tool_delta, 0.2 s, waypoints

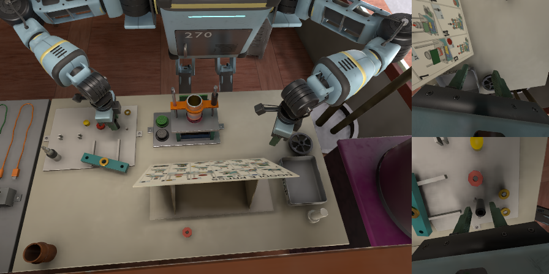R -309 824 461, 0 100 0, -8 0 100, 41. L 256 724 368, 0 100 0, 36 0 93, 54. Base. Camera 866, 3 90 44, 100 -4 0

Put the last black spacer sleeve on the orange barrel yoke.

R500500505500500500500 B500500500
